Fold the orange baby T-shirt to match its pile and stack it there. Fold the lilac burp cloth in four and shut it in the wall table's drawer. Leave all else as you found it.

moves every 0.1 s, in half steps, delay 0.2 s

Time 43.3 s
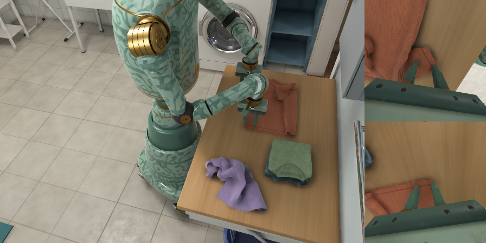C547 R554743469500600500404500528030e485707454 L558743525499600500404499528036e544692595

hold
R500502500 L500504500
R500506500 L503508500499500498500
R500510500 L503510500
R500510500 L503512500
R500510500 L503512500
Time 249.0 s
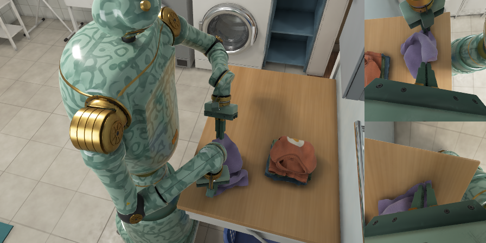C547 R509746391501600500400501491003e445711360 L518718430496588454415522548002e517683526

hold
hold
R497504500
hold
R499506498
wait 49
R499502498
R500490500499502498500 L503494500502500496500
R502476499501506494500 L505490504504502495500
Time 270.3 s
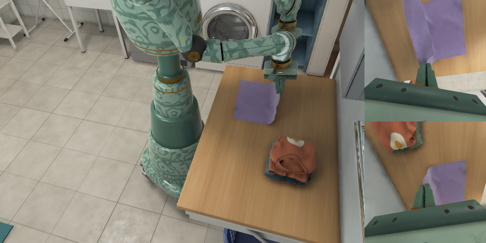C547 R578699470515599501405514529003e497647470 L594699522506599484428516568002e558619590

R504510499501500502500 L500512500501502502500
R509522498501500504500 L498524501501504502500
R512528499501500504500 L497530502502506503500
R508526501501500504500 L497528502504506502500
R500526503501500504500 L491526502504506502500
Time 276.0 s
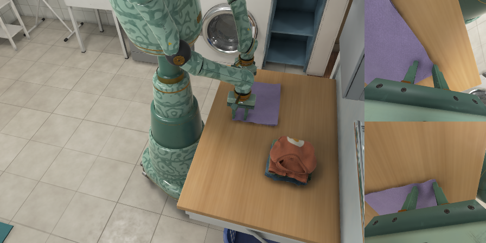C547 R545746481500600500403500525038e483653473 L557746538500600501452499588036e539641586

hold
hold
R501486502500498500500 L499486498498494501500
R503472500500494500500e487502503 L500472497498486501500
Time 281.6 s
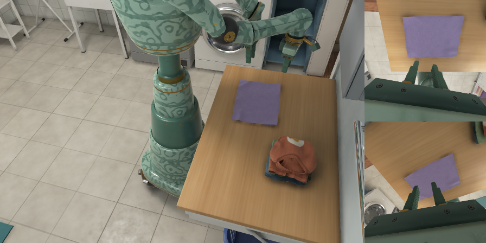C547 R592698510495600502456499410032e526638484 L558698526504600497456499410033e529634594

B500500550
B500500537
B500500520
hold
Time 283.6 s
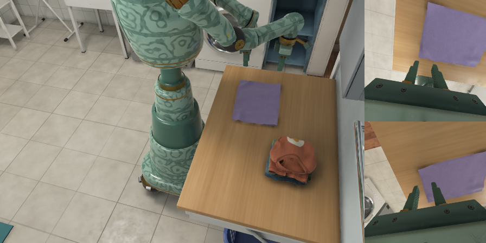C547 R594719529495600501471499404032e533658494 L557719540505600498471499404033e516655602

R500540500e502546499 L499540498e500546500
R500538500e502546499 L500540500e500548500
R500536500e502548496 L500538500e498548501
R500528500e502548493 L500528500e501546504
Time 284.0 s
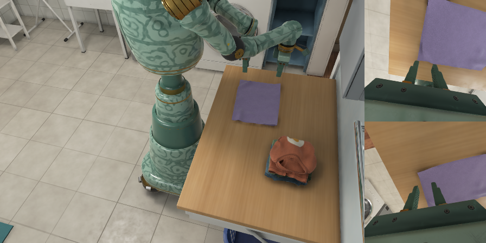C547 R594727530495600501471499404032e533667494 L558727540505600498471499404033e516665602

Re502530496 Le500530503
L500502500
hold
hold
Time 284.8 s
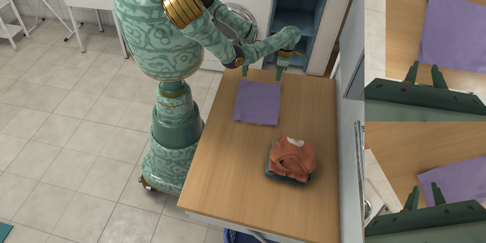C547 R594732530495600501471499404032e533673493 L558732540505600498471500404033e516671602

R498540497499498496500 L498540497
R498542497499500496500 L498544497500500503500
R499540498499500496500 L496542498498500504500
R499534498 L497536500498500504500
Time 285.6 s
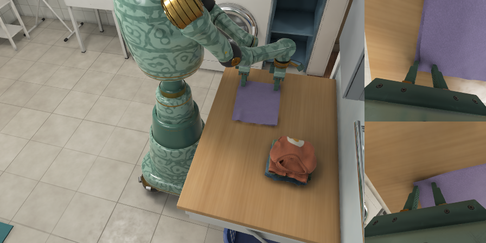C547 R594746529500600500472500404032e531674496 L557746539499600497472497404033e514674596

hold
L500500500
R500502500 L500502500
R500504500 L500506500
R500506500 L500506500
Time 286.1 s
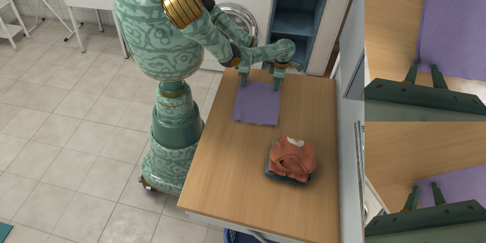C547 R594746529500600500472500404032e531674496 L557746539499600497472497404033e514674596

R499508498 L500508500
hold
R499506498 L500506500
hold
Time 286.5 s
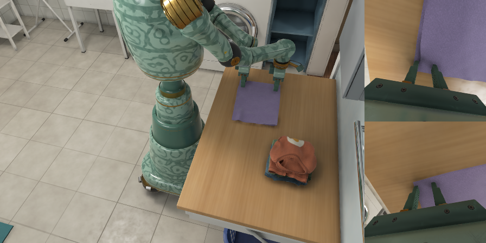C547 R594746529500600501472501404032e531674496 L557747539500600497472497404033e514674595

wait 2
L500506500500500500500
R500508500498500501495 L500506500500500500495
hold
R499506498498500501497 L500504500500500500496
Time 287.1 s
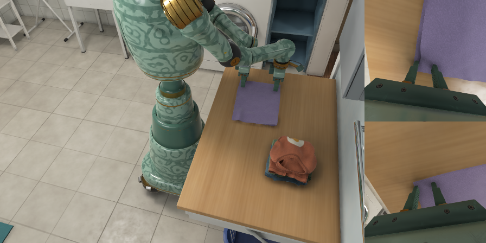C547 R594746529500600500472500404027e531674496 L557747539500600498472498404029e514674595

hold
R498508497500500500495 L500506500500500500495
L498506501498500501500
R498508497498500501496 L498506501498500501496
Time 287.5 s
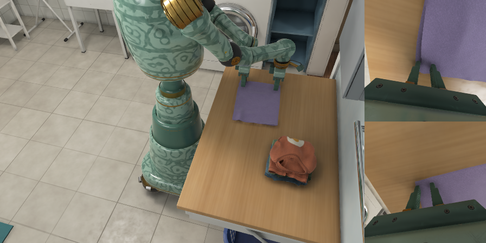C547 R594746529500600500472500404020e531673496 L557747539500600498472498404021e514674595

R498506497498500501500
R498508497498500501496 L500506503500500500495
hold
R499508496498500501496 L500506503500500500495
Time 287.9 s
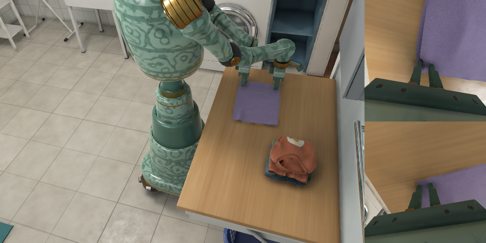C547 R594746529500600500472500404014e531674496 L557747539499600496472496404014e514674596

hold
R499508496500500500497 L500508503500500500497
L500508503498500501500
R498506494498500501497 L499508506498500501497
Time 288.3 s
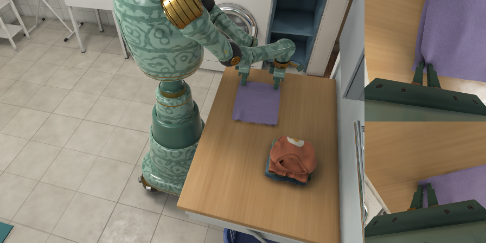C547 R594746529500600501472501404007e531673496 L557747539499600495472495404007e514674596

hold
R499508498
L499506506
hold
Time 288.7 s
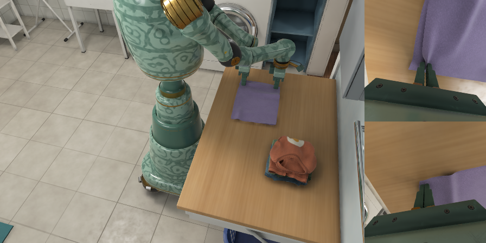C547 R594746529500600500472500404000e531673496 L557746539499600494472494404005e514674596

L500508503
hold
hold
L500506503
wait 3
R498506497 L500508503
hold
R499508498
L500506503
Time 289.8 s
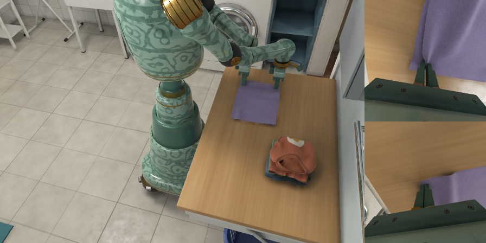C547 R594746529500600500472500404000e531674496 L557746539499600494472494404005e514674596

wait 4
L500508503
hold
hold
L500506503
hold
hold
R499506498
hold
L500508503
R498508497
L500506503
hold
hold
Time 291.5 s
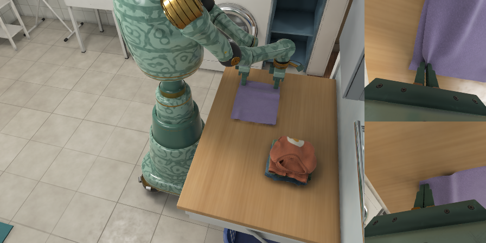C547 R594746529500600500472500404000e531673496 L557746539499600494472494404005e514674596

hold
hold
hold
L500508503
hold
hold
L500506503
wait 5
L500508503
hold
hold
L500506503
hold
hold
hold
hold
L500508503
hold
L500506503
hold
hold
R500508503 L500504503
R501508507 L498504501503500500500
R501508512 L499502498
R503508513 L499498498503500500500
R503508513500502500500 L499498498503500500500
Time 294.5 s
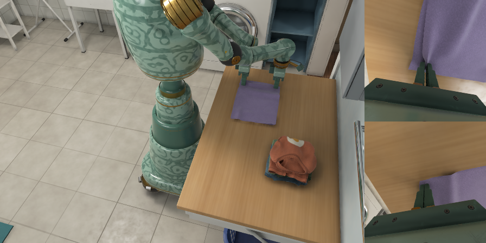C547 R594746530500600500472500404000e532672498 L557746539499600496471495404005e514674596

R503508510 L499498498503500500490
R501508507 L499498498
hold
hold
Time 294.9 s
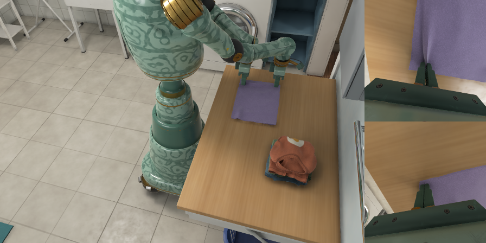C547 R595746532500600500471500404000e534671499 L556746538499600497472497404003e514674595

hold
hold
hold
R499504498
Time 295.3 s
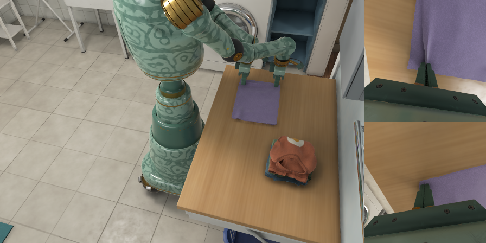C547 R595746532500600500471500404000e534671499 L556746538499600497472497404003e514674595

R499500498500500500509 L498498501500500500510
R498494497 L498496501500500500507
R498490494500500500521 L500496500502500499524
R497488492 L500494500
R497488490500498500515 L500492500502500499530
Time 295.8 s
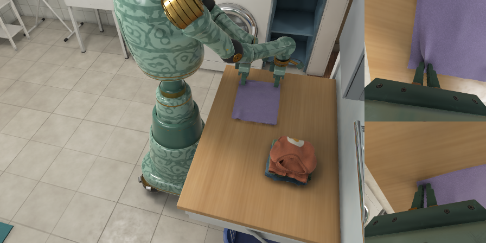C547 R595745532500600500471500404025e533672499 L556745539499600498472497404011e514674595

R496490488 L501492502
R495494486500500500510 L501494502500500500509
R495496486
R496496488 L498496501
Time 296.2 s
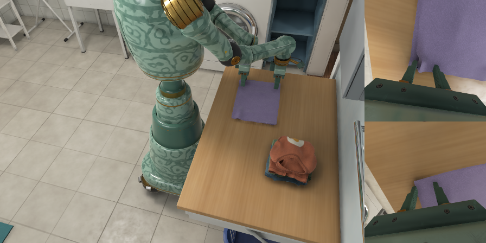C547 R594743529500600500472500404050e530674496 L557744539499600498472498404050e514673596

hold
hold
R500500500 L500500500
hold
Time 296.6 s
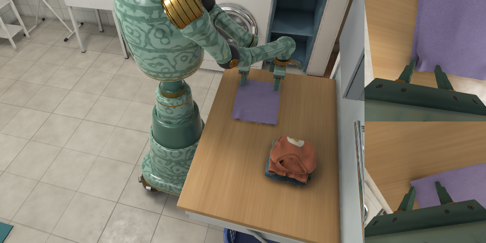C547 R594742528500600500472500404050e530675495 L557743539499600498472498404050e514673596

hold
R500504500 L500502500
R498508501 L498506501
R500510503 L497510502
R500510503 L498512504
R501510502 L500510503
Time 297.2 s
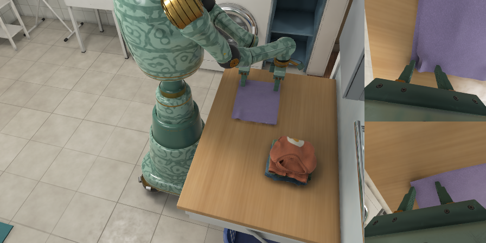C547 R594744528500600500472500404050e530675496 L556744539499600498471498404050e514674596

R501508502 L498508501502500499500
hold
hold
hold
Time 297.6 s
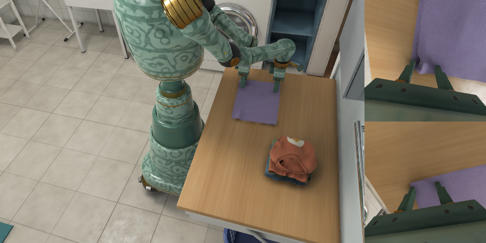C547 R594746529500600500472500404050e531674496 L556746540500600499472499404050e514674596

hold
R500502500 L500500500
R500504500 L500502500
R500504500 L500504500
R499506498 L500506500
L500508500
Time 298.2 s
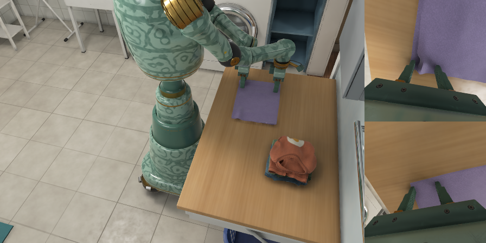C547 R594746529500600500472500404050e531674497 L556747540500600499472499404050e514674595

R497506500500500500500 L502508499
R496506501 L503506500
L503504500
R496506501 L503504500
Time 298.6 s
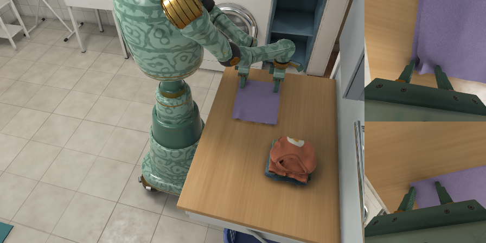C547 R594746529500600500472501404050e530674497 L556747539500600499472499404050e514674595

R493508501 L504504499
hold
hold
hold
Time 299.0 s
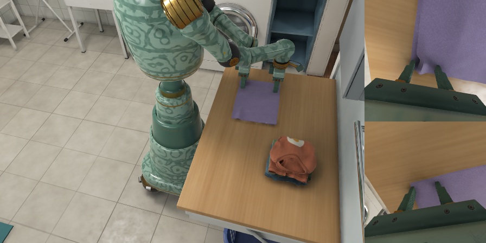C547 R594746529501600501472501404050e530674497 L557747539500600499472499404050e514674595

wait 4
R494506499501500502494 L500506500500500500495
hold
R497508500
hold
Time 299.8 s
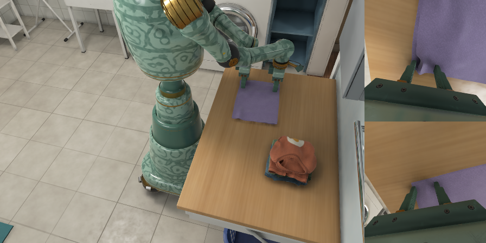C547 R593746529501600501472501404044e529675496 L557747539500600499472499404045e514674594

R497508500498500501497 L500504503500500500496
L500506503
R498506497500500500495 L500506503498500501495
hold
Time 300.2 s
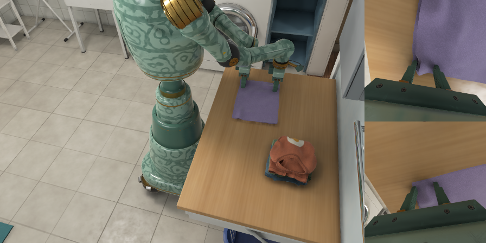C547 R593746529501600501472501404042e530674497 L557747539500600499471499404041e514674594

R498508497498500501495 L500506503500500500496
hold
hold
hold
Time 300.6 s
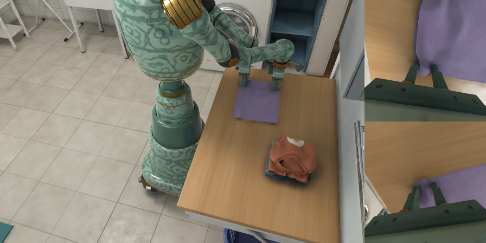C547 R593746529501600501472501404033e530674497 L557747539500600498471498404033e514674595

R498508497501500502495 L498506501500500500494
hold
R498506497500500500494 L498506501498500501495
hold
R498508497498500501494 L500504503500500500495
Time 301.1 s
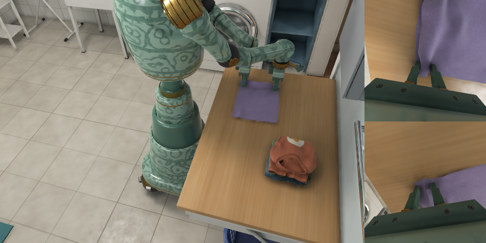C547 R593746529501600502472502404023e530675496 L557747539500600498471498404023e514674595

hold
R498506497498500501494 L498506501500500500494
hold
R496506498500500500496 L498506501498500501493
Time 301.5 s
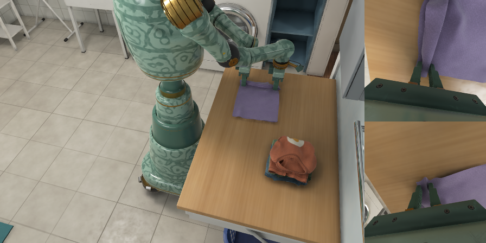C547 R593746529501600501472502404013e530674497 L557747539500600497471497404015e514674595

hold
R498508497498500501495 L498504501498498501493
R498508497498500501495 L498504501498498501493
L500506500498500501493
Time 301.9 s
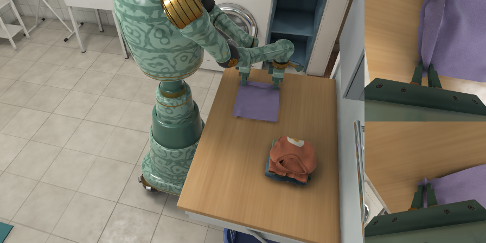C547 R593746529501600502472502404003e529675496 L557747539499600496471496404013e514674595

R498506497
hold
hold
R498496494500502503500 L498494501500502500500
R497486492 L497482500502502499500
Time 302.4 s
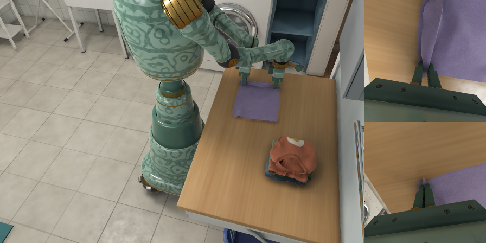C547 R593746529501600501472501404002e529675496 L557747539499600496472496404013e514674595

R497474490500504503500 L498470497505504496500
R496468488500504503500 L496464495505506496500
R495462484500506503500 L496458495502506496500
R494460479500508503500 L495458494502508496500
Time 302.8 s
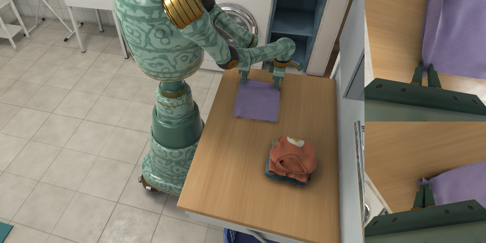C547 R593741527499600501469501405002e528676495 L557741539501600498469498405013e514673597

R494458476498512501500 L495456491500512497500
R493456475498512501500 L496454488499512496500
R489456473500512500500 L496454488499512496500
R489460473500512500500 L493460488499512496500
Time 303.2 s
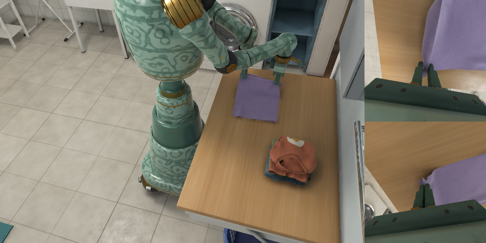C547 R591732522498600501462500407002e527678490 L556732537504600498462500408013e516672599

R489464473500510500500e500508464 L495466486498510497500
R490470475500508503500 L496470488499508498500
R492474476500508503500 L497474490500508497500
R492478481500506500500 L495480491500506497500
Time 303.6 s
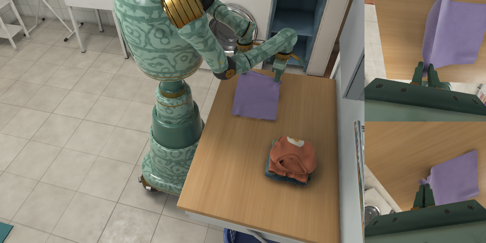C547 R589725517498600502455501411002e526680483 L555724534507600496455500411013e517671599

R496486488500504500500 L496490495
L498496497
hold
hold
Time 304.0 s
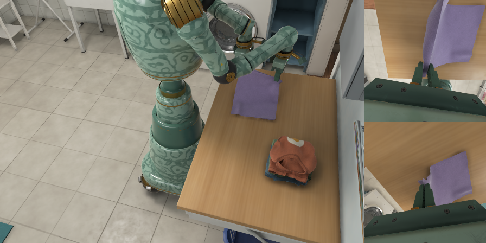C547 R588722514498600502452501412002e525681480 L555722533508600496453501412013e518670599

hold
R499500496502496499500 L496500495500498500500
R498502494502494499500 L496502488503494500500
R498504491503490500500 L494504482503490500500
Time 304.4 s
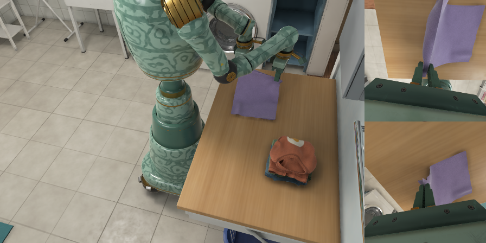C547 R588722514498600502453501412002e525681480 L555722533508600496453500412013e518670599

R497506490503488500500 L493506478503488500500
R497508490504486499500 L493506475506488501500
R497506490504486499500 L492506473506486501500
R496506488506486501500 L492506473504486499500
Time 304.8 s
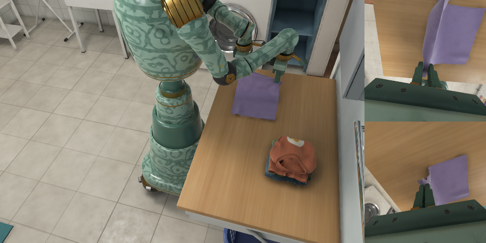C547 R588723512498600504461503408002e524682478 L554723528507600500461503408013e518670593

R495504491506488501500 L493506478504488499500
R497504492504490499500 L495504481503490500500
R498504494502490499500 L495502484503492500500
hold
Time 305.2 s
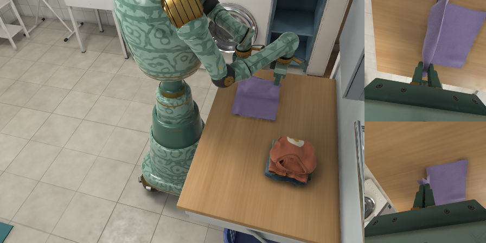C547 R587724510497600508469506405002e523682476 L552724523507600504469506405013e518670586

hold
hold
L500500500
hold
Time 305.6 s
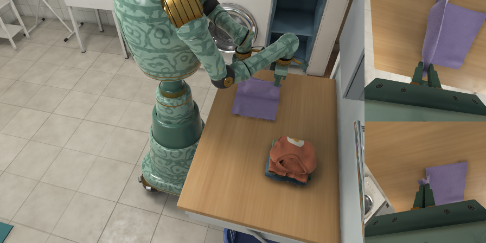C547 R587725510497600507472506404002e523682475 L552725522507600505471507405013e518670585

hold
L500500503
R500500503 L501500504 B499498501
R502500506 L502500506 B498497501
R503498508 L502498506 B497496501
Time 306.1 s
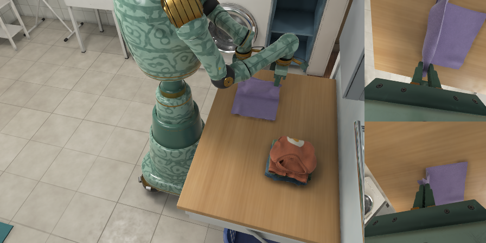C547 R587725510497600507472506404002e523682475 L552725522507600505471507405013e518670585

R505498509 L503498510 B497495501
R504498512 L505498514 B496493501
R505500514500502500500 L507500515 B496492502
R505500514 L507500515 B495492502
